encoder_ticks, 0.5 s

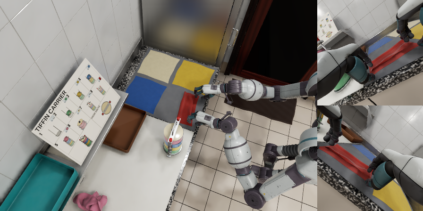R joints 42 23 -25 121 3 -67 23, 730 -102 41, 42 1 -91, 89 21 42, 27, tips 22 35 153, 30 82 155, 6 82 154. L joints 41 23 -30 124 -9 -73 39, 703 98 39, 43 0 -90, -90 0 -43, 27, tips 21 -34 154, 30 -81 154, 6 -81 154. Torso joints 448. Base. Camera 622 889 1519, 20 -47 -86, -92 -39 0
2532,2305,1760,3423,2085,1284,2307,27,22,35,153,30,82,155,6,82,154,2516,2313,1705,3464,1951,1215,2496,27,21,-34,154,30,-81,154,6,-81,154,448,0,0,2048

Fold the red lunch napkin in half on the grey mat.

2590,2299,1768,3450,2169,1119,2296,27,22,35,153,30,82,154,5,82,154,2573,2303,1717,3496,2049,1059,2462,27,21,-34,153,30,-81,154,6,-81,154,448,0,0,2048
